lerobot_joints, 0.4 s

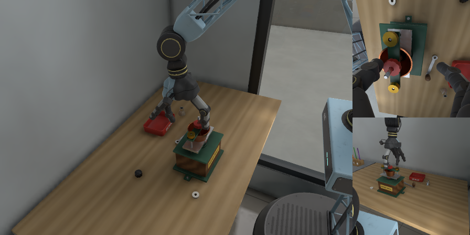R joints 0 25 14 110 -4 53 24, 614 129 195, -13 2 -99, 98 -13 -13, 106, tips 0 -67 176, 30 124 157, 0 62 178, -30 124 157. Torso joints 481. Camera 366 763 767, 32 -70 -63, -93 -37 -6
{"j1.pos": -0.4, "j2.pos": 24.7, "j3.pos": 14.1, "j4.pos": 110.0, "j5.pos": -3.8, "j6.pos": 53.2, "j7.pos": 23.6, "grip.pos": 70, "thumb_x.pos": 0.0, "thumb_y.pos": -67.4, "thumb_z.pos": 175.9, "index_x.pos": 30.3, "index_y.pos": 124.5, "index_z.pos": 157.2, "middle_x.pos": 0.0, "middle_y.pos": 62.0, "middle_z.pos": 178.3, "ring_x.pos": -30.3, "ring_y.pos": 124.2, "ring_z.pos": 157.1, "t1.pos": 480.8}

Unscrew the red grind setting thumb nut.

{"j1.pos": 1.6, "j2.pos": 23.2, "j3.pos": 13.8, "j4.pos": 112.4, "j5.pos": -3.5, "j6.pos": 52.5, "j7.pos": 21.0, "grip.pos": 70, "thumb_x.pos": 0.0, "thumb_y.pos": -66.8, "thumb_z.pos": 176.2, "index_x.pos": 30.3, "index_y.pos": 123.9, "index_z.pos": 157.3, "middle_x.pos": 0.0, "middle_y.pos": 61.8, "middle_z.pos": 178.2, "ring_x.pos": -30.3, "ring_y.pos": 124.2, "ring_z.pos": 157.0, "t1.pos": 480.9}
